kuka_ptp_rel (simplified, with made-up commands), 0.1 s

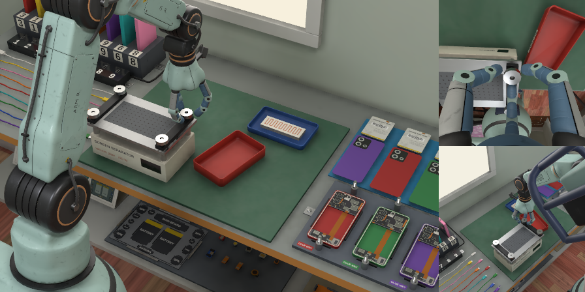R joints 1 11 111 0 48 116, 417 -5 143, 1 0 -100, -45 -89 0, 36, tips 0 -26 146, 23 13 147, -23 14 146. Torso joints 236. Base. Camera -679 -787 1222, 63 40 -66, 52 -85 -2

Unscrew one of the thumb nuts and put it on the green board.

PTP_REL {A1 0.03, A2 -0.03, A3 0.02, A4 0.04, A5 0.03, A6 0.21}
GRIP(36.3)
